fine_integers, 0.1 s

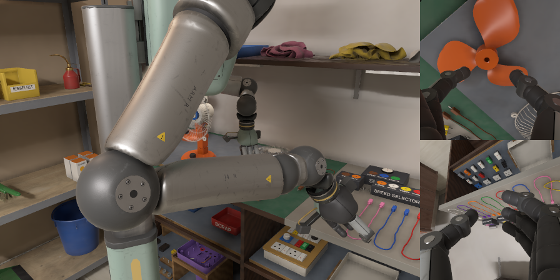R 351 -279 947, 64 0 -77, 0 100 0, 29, tips 0 -24 145, 23 23 147, 0 22 147, -23 23 147. L 374 320 876, 3 2 -100, 14 99 3, 50, tips 0 35 145, 23 -101 130, 0 -33 147, -23 -103 129. Base. Camera -153 -753 1369, 31 90 -31, 94 -34 -2
35050,-27861,94730,-46,24460,22,2921,0,-2443,14473,2303,2314,14661,0,2248,14658,-2303,2292,14660,37431,31985,87611,2256,31039,362,5012,0,3483,14479,2303,-10126,13046,0,-3300,14651,-2303,-10277,12878,0,0,0

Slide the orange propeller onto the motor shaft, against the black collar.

35062,-27845,94734,-54,24458,14,2984,0,-2449,14460,2303,2308,14656,0,2204,14648,-2303,2312,14600,38047,31545,87505,2253,31327,72,4990,0,3499,14446,2303,-10278,12977,0,-3344,14675,-2303,-10217,12855,-2,7,1
